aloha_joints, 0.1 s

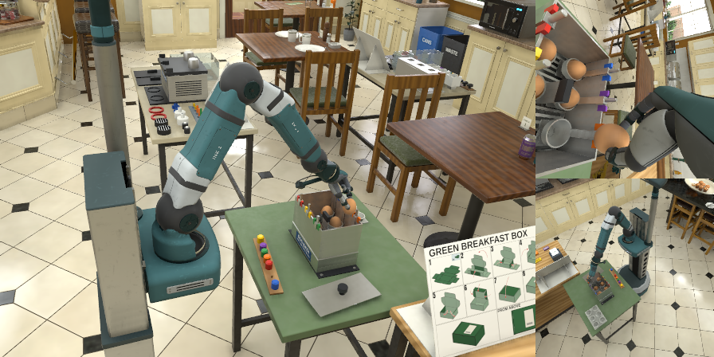R joints -13 23 120 -11 -47, 612 115 236, 41 -36 -84, 66 75 0, 19, tips 15 23 124, 15 69 126, 6 44 63. Torso joints 677. Base. Camera -90 -942 1033, 32 80 -51, 94 -34 5
[-0.231, 0.403, 2.088, -0.190, -0.822, 0.20, 0.015, 0.023, 0.124, 0.015, 0.069, 0.126, 0.006, 0.044, 0.063, 0.677, 0.000, 0.000, 0.000]

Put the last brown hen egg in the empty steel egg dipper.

[-0.227, 0.423, 2.093, -0.214, -0.825, 0.04, 0.016, 0.034, 0.122, 0.017, 0.059, 0.123, 0.006, 0.044, 0.063, 0.678, 0.000, 0.000, 0.000]
